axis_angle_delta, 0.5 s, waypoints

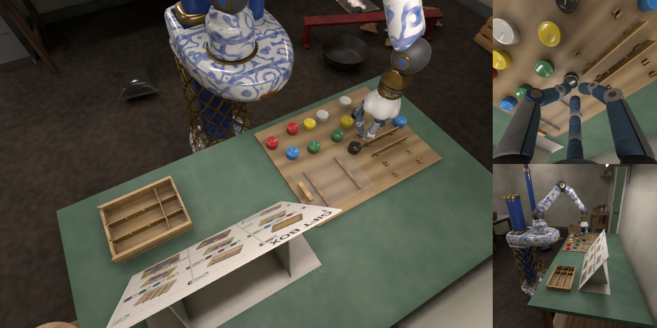R 464 224 870, 1 -2 -100, 96 27 0, 14, tips 0 -15 147, 13 7 146, -13 8 146. Base. Camera 749 -318 1511, -46 25 -85, 47 88 0

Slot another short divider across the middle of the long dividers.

position: 1.1 8.4 -0.9; rotation: 0.04 -0.01 -1.00 15.5; gripper: 1.4; thumb: 0.0 0.1 0.0; index: -0.1 0.0 0.0; middle: 0.0 0.0 0.0
